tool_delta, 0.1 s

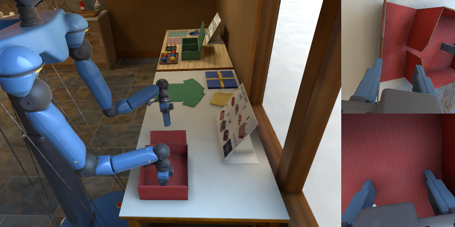R -86 960 785, 0 100 0, -5 0 -100, 80. L -69 835 1119, 8 86 -51, -10 -50 -86, 50. Base. Camera 974, -3 56 83, 100 6 0

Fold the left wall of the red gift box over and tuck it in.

R498501510500499500501 L501472493500500500497 B500500500
